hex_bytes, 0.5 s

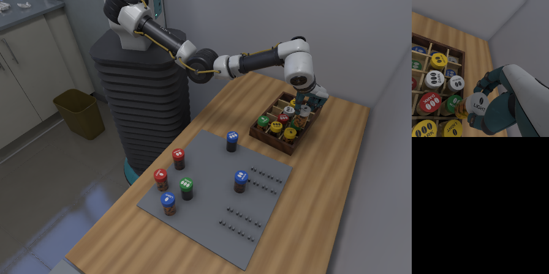R 338 590 695, 0 100 0, 87 0 49, 35, tips 15 21 124, 24 70 126, 6 71 126, -10 43 56, -22 41 51. Base. Camera 757, 0 72 69, 100 0 0

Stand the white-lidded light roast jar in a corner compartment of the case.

7FB805806800800800CB67F48058027FE7F380280F7FE8018008008008008008008ED7C5ACA
